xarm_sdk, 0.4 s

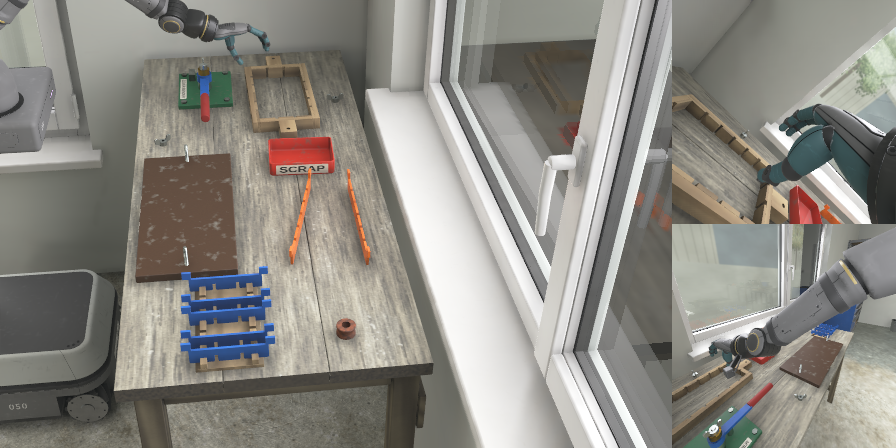R 677 108 160, 48 2 -88, 88 3 48, 60, tips 13 2 105, 20 73 105, 5 77 105. Base. Camera 626 -1922 1151, 10 79 -60, 99 -12 1
arm.set_servo_cartesian([677.2, 108.3, 160.5, 151.5, 0.0, 92.2])
arm.set_gripper_position(633)
arm.move_thumb(12.9, 2.4, 104.7)
arm.move_index(19.9, 73.4, 105.2)
arm.move_middle(5.3, 76.5, 105.3)
base.move(0.0, 0.0, 0.0)

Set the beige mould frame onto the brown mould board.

arm.set_servo_cartesian([677.5, 107.2, 92.3, 151.5, -0.1, 92.2])
arm.set_gripper_position(435)
arm.move_thumb(12.8, 12.8, 104.6)
arm.move_index(19.9, 66.0, 105.4)
arm.move_middle(5.2, 66.0, 105.4)
